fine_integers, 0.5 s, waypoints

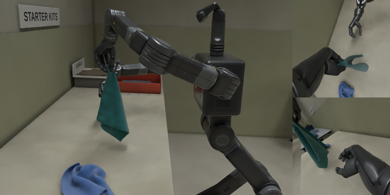R 520 -137 190, -43 72 -54, 85 52 1, 28, tips 15 25 124, 21 68 125, 4 68 125, -12 69 121, -27 71 109. L 490 86 375, -18 17 -97, -71 66 25, 0, tips 16 -38 125, 25 -51 126, 5 -51 127, -12 -47 121, -27 -49 109. Base. Camera 320 1231 602, 1 -96 -29, -100 -2 4
52042,-13677,18958,-10790,-19265,-5943,2845,1526,2489,12428,2119,6845,12509,395,6822,12488,-1214,6867,12137,-2716,7084,10926,49037,8558,37543,12079,-27698,-3571,0,1562,-3843,12500,2463,-5124,12604,458,-5136,12677,-1221,-4688,12138,-2720,-4888,10931,0,0,0

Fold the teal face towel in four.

50752,-12746,18737,-13030,-17754,-7435,2836,1524,2572,12413,2113,6823,12511,400,6783,12515,-1213,6802,12139,-2745,7071,10907,48745,8673,37824,15024,-26031,-3308,0,1801,-6263,11532,1984,-3738,12049,487,-4295,12229,-1221,-4681,12138,-2725,-4861,10929,7,44,0
